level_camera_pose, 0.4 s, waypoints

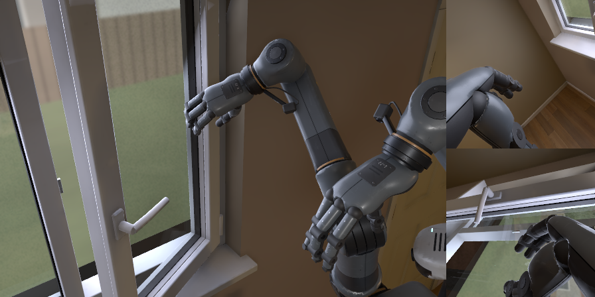R -32 403 835, -37 78 50, -84 -5 -54, 45, tips 17 17 123, 26 78 125, 6 80 124, -16 80 121. L 184 409 467, 0 100 0, 91 0 42, 96, tips 17 13 122, 29 -106 124, 6 -107 125, -18 -107 121. Camera 2280, 0 49 87, 100 0 0
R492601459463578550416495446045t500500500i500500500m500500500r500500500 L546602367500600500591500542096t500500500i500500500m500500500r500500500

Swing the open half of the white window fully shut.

R492601460462576553416496445048t500497500m500499500
